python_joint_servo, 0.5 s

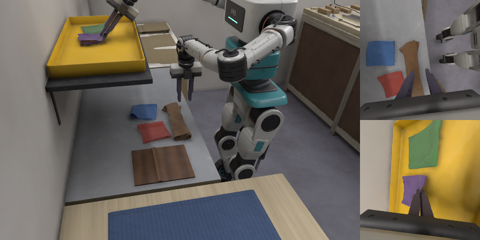R joints 105 16 -91 69 -109 74 -33, 700 -75 377, 64 1 -77, -77 2 -64, 4. L joints 80 36 -92 115 80 -82 -11, 380 94 121, 0 -8 -100, -100 2 0, 37. Torso joints 403. Base. Camera 657 1172 756, -19 -80 -56, -97 22 1
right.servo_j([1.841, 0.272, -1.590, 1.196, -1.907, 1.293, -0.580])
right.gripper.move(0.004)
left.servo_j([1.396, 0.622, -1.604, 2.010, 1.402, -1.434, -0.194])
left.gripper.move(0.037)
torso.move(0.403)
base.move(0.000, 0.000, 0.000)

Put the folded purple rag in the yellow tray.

right.servo_j([1.844, 0.257, -1.585, 1.157, -1.898, 1.291, -0.606])
right.gripper.move(0.020)
